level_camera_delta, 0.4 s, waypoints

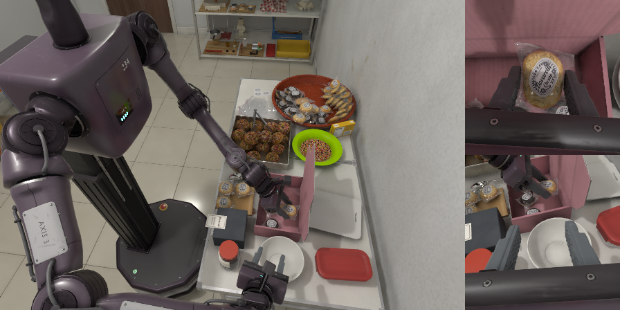R 80 732 258, 31 52 80, 93 0 -36, 50. L 171 883 479, 59 79 -18, -30 0 -95, 47. Base. Camera 971, -2 77 64, 100 3 0

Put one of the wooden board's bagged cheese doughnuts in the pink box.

R500500500500500500500 L513560496500501500499 B500500500
